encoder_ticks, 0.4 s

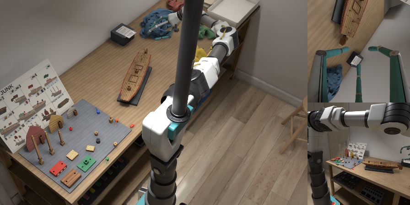R joints 59 87 -80 56 -28 58 108, 560 -670 211, 64 37 -68, 69 11 71, 72, tips 0 -42 200, 37 21 199, -37 22 199. Torso joints 405. Base. Camera -383 713 1524, 36 -55 -76, -81 -59 5
2722,3041,1139,2688,1726,2703,3278,72,0,-42,200,37,21,199,-37,22,199,405,0,0,2048

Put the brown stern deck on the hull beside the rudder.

2722,3044,1140,2694,1726,2701,3278,73,0,-42,200,37,21,200,-37,22,199,405,-7,3,2064
